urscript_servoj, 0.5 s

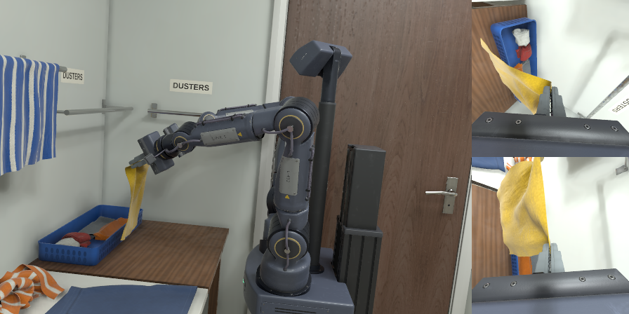R joints -58 5 -42 104 -1 22 -92, 530 -101 334, 75 39 -54, 59 -1 81, 2. L joints -3 2 13 108 5 15 78, 529 105 333, 78 -44 -46, 52 2 86, 2. Torso joints 421. Base. Camera 131 1373 552, 8 -99 -13, -99 -9 8
servoj([-1.0136, 0.0863, -0.7271, 1.8145, -0.0146, 0.3869, -1.6045]) # right
rq_move(251) # right
servoj([-0.0552, 0.0427, 0.2265, 1.8851, 0.0819, 0.2617, 1.3597]) # left
rq_move(251) # left
set_torso([0.421])
set_base([0.000, 0.000, 0.0000])

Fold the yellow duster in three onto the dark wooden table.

servoj([-1.0002, 0.1949, -0.7789, 1.6746, -0.0867, 0.6614, -1.4730]) # right
rq_move(255) # right
servoj([-0.2105, 0.1849, 0.1686, 1.6830, -0.2273, 0.6100, 1.7650]) # left
rq_move(254) # left
set_base([0.000, 0.000, 0.0001])
